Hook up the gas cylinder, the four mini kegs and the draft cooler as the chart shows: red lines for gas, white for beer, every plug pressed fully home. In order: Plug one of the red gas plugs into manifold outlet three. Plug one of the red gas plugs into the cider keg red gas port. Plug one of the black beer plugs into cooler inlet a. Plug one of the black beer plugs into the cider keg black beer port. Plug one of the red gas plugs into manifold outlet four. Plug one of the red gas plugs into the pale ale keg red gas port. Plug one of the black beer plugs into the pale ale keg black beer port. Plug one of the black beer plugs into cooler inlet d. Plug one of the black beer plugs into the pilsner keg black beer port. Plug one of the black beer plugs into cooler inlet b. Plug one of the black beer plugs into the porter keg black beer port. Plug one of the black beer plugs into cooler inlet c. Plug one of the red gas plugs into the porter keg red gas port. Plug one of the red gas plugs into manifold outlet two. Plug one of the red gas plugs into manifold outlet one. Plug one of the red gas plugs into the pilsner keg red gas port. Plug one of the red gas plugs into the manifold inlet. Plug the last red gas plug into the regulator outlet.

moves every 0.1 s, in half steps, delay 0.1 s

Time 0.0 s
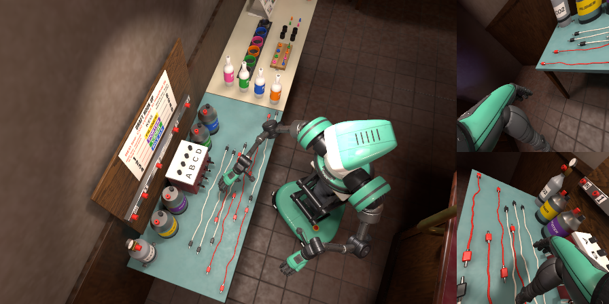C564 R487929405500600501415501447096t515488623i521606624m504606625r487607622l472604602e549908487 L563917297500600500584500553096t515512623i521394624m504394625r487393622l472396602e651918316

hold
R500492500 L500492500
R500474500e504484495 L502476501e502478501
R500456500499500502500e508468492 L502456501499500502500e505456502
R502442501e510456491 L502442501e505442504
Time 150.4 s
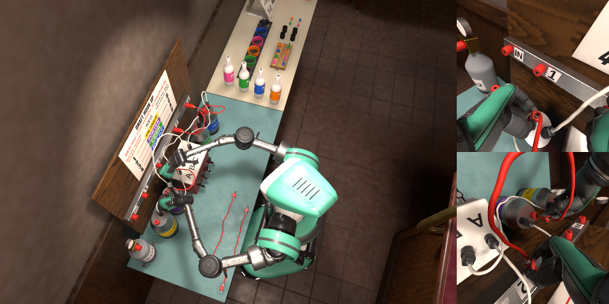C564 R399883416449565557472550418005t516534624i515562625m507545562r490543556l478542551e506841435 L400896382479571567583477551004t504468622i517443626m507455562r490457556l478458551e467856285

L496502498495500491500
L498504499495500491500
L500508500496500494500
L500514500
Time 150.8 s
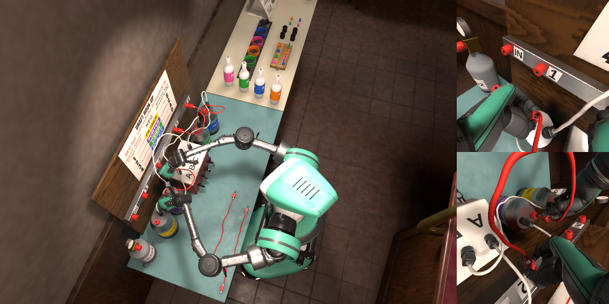C564 R399883416449565557471550418005t516534624i515562625m507545562r490543556l478542551e506841435 L400897381482574565582475551004t504468622i517443626m507455562r490457556l478458551e466855286

L500516500
L500518500
L500518500
L500518500
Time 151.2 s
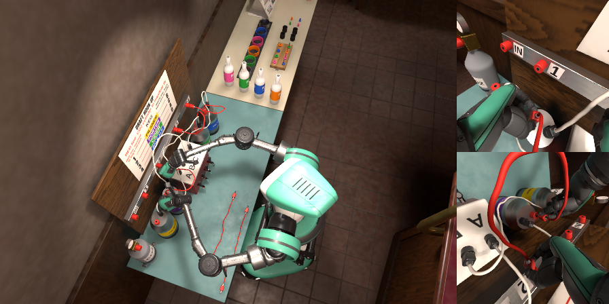C564 R399883416449565557471550418005t516534624i515562625m507545562r490543556l478542551e506841435 L400899381482574565582475551004t504468622i517444626m507455562r490457556l478458551e466857286

Lt515463484i507537478
R497500501
hold
hold
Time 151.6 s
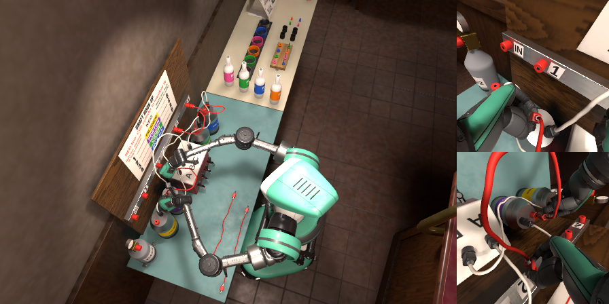C564 R399883416449565557471550418005t515534624i515562625m507545562r490543556l478542551e506841435 L400900381482574565582475551004t502470623i518447625m507455562r490457556l478458551e466857286

Lt517459483i506534480
hold
hold
hold
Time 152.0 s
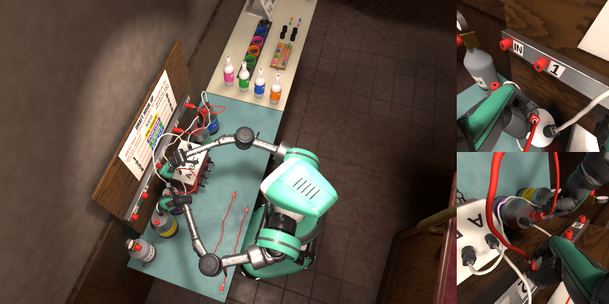C564 R399883416449565557471550418005t515534624i515562625m507545562r490543556l478542551e506841435 L400900382483574565582474551000t495468621i518452624m507455562r490457556l478458551e466857286

Lt524463486i506530481
hold
Lt526471490i505525483
Li505525483
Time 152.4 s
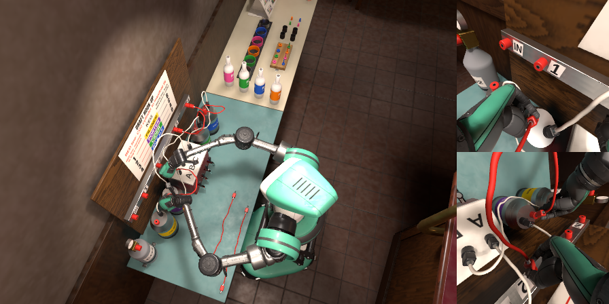C564 R399883416449565557471550418005t515534624i515562625m507545562r490543556l478542551e506841435 L400901382482574565582474551000t489457616i519458622m507455562r490457556l478458551e466857287

hold
hold
hold
hold
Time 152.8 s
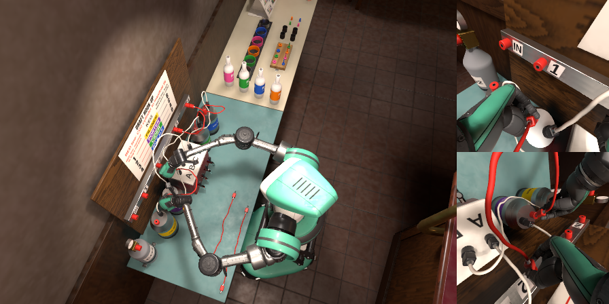C564 R399883416449565557471550418005t515534624i515562625m507545562r490543556l478542551e506841435 L400901382482574565582474551000t489452614i519460621m507455562r490457556l478458551e466857287

hold
Lt522488497i502507495
Lt510488495
Lt509489496
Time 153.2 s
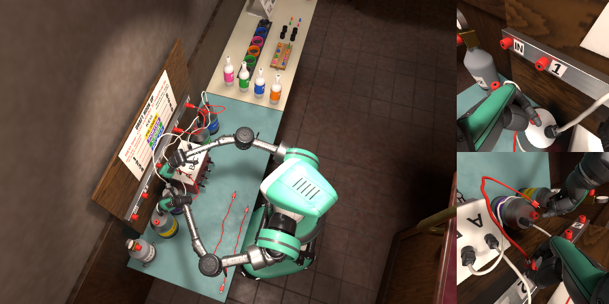C564 R399883416449565557471550418005t515534624i515562625m507545562r490543556l478542551e506841435 L400902381483574565582474551000t510440613i522476611m507453562r490457556l478458551e466858286

Lt507491496i501506495m500502500
hold
hold
hold
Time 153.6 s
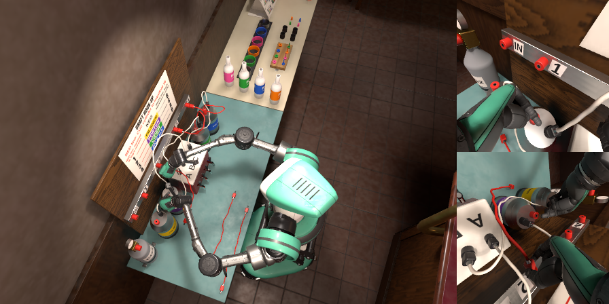C564 R399883416449565557471550418005t515534624i515562625m507545562r490543556l478542551e506841435 L400901381483574565582474551000t512440614i522476611m507452563r490457556l478458551e466858287

Li501505496
hold
hold
hold
